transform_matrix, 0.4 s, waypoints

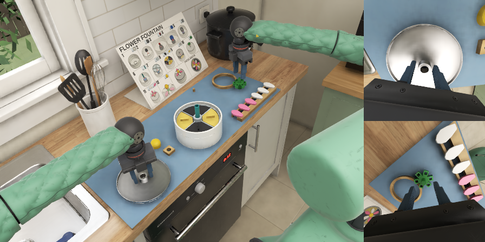R 840 -286 91, 0 0 -100, -100 1 0, 46. L 562 274 37, 0 0 -100, 0 -100 0, 43. Camera -57 337 799, 70 -26 -67, -42 -90 -10
right matrix: -0.006 -1.000 -0.001 0.840 -1.000 0.006 0.000 -0.286 0.000 0.001 -1.000 0.091; gripper: 0.046
left matrix: 1.000 -0.004 -0.004 0.562 -0.004 -1.000 -0.002 0.274 -0.004 0.002 -1.000 0.037; gripper: 0.043

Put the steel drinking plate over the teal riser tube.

right matrix: -0.007 -1.000 -0.001 0.840 -1.000 0.007 -0.001 -0.286 0.001 0.001 -1.000 0.091; gripper: 0.045
left matrix: 1.000 -0.003 -0.004 0.562 -0.003 -1.000 -0.002 0.272 -0.004 0.002 -1.000 0.038
